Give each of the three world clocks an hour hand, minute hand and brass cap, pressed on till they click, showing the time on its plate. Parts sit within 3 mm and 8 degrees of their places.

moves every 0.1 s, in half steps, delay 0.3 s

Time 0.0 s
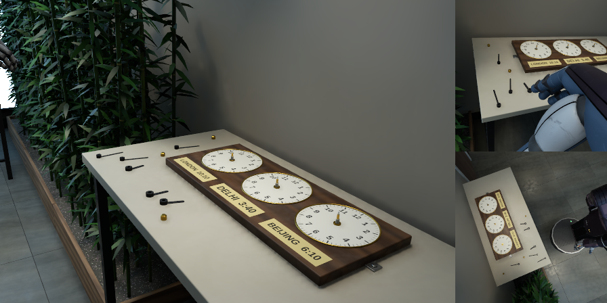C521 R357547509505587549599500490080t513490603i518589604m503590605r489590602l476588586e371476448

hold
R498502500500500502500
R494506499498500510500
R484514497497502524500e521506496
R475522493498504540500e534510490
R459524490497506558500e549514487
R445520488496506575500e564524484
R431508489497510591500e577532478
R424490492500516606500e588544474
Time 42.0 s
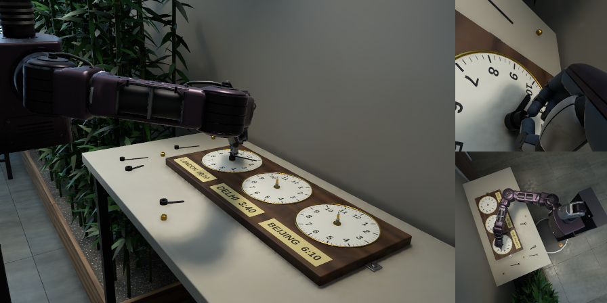C521 R507609525515599506486495599000t515531590i515548592m506536562r492534555l482533550e498553435

R498514500
R496516499t500497501
hold
R498516500t500497502
Ri499504503
R498514500
hold
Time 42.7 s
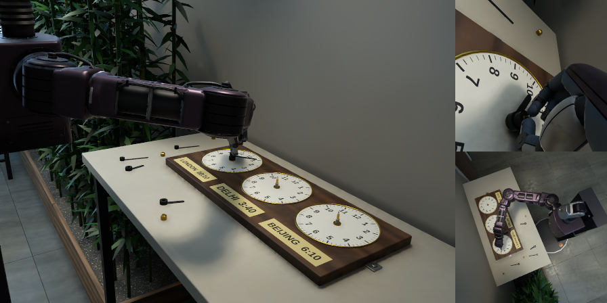C521 R507609525515599507486495599000t515531590i515548591m506536562r492534555l482533550e498554435

Rt500497503i499504504
R498510500
R498506500498502502500i499505504
R498506500498508502500
R498508500500514500500
R498512500500514500500
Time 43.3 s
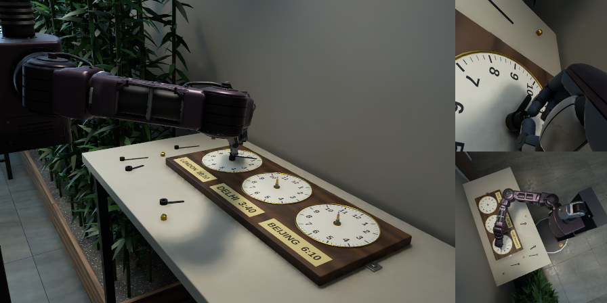C521 R507609525515599507486495599000t515531590i515548591m506536562r492534555l482533550e498554435

R498516500500510500500
R498516500498506500500
hold
hold
R498518500498504500500t501503501i500498502
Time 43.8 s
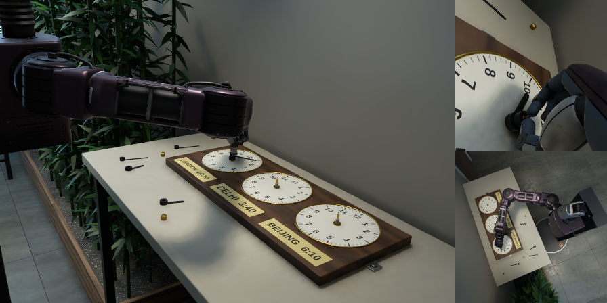C521 R507609525515599506495495600000t514531591i515548592m506536562r492534555l482533550e498554434

R498522500498506500500t500504501i500496501
R498528500498506500500t500504500i500495500
R498532500t500501500e499508504
R498534500t500501499i500498499m500500499
Rt501502499m500500497r500500498l501500498
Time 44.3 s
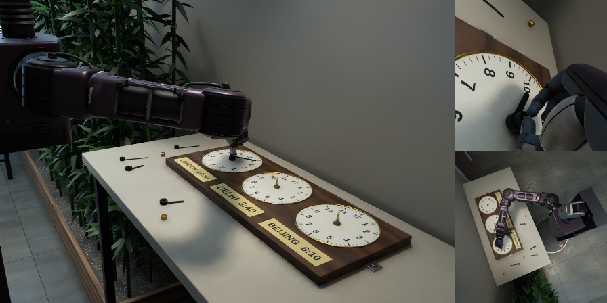C521 R507609525515599506499494600000t514532590i515547591m506536562r492534555l482533550e498554434

R498532498
Rm500500497r500500497
Rm500500497l500500498
R498524498t501501502i500499502m500500499
R498518498t500495502i499505502m500500501r500500501l500500501
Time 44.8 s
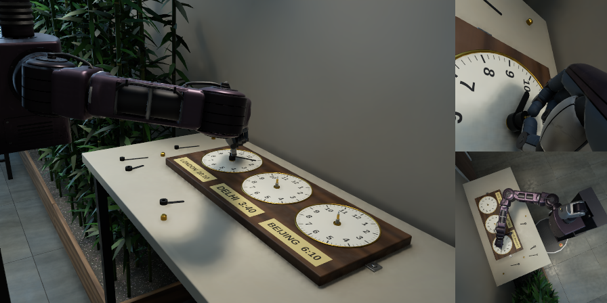C521 R507610525516599506500494600000t514532588i516547589m506537560r492534554l482533549e498554435

R496502497t499489503i498511502m500500504
R493480495498496500500t500486503i498513502m500500504r500500503l500500502
R488454488503490496500t500486503i498513502m500500502r500500502
R480436476507484493500t500494500i499506501m500500501l500500501
R470438464510478488500t500499500i500501501l500500501
R462452454511472484500i500499500
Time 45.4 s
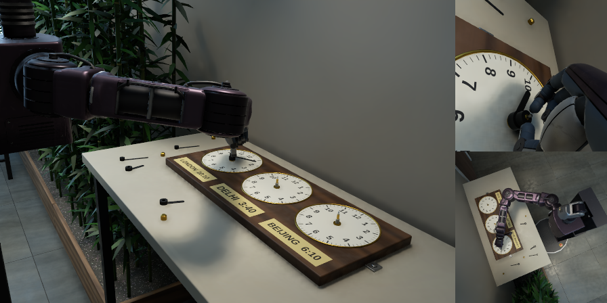C521 R507609524515599505499495600010t514523590i515556591m506536561r492534554l482533549e498553434

R459472447512468482500t500501500
R456488445510466481500
R454498444508466481500e481496431
R452502444504466480500e479490437
R452500442499464482500e478490443
